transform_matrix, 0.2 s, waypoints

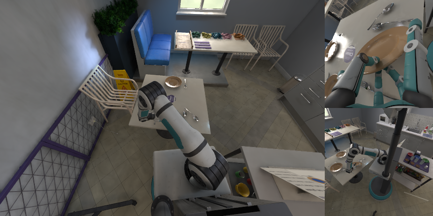R 548 108 86, 34 -74 -59, -24 54 -81, 3, tips 0 -9 143, 99 -32 141, 5 8 142, -7 7 142, -100 -33 140. Base. Head -5 54. Camera 16 183 947, 58 -5 -81, -9 -100 0
matrix: -0.910 -0.241 0.337 0.548 -0.414 0.537 -0.735 0.108 -0.004 -0.809 -0.588 0.086; gripper: 0.003; thumb: 0.000 -0.009 0.143; index: 0.099 -0.032 0.141; middle: 0.005 0.008 0.142; ring: -0.007 0.007 0.142; little: -0.100 -0.033 0.140
base: 0.000 0.000 0.000
head: -0.087 0.943

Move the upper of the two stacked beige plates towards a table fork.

matrix: -0.910 -0.253 0.328 0.543 -0.414 0.565 -0.714 0.118 -0.004 -0.786 -0.619 0.064; gripper: 0.000; thumb: 0.000 0.009 0.129; index: 0.100 -0.032 0.141; middle: -0.003 -0.005 0.132; ring: 0.003 -0.004 0.133; little: -0.100 -0.032 0.140
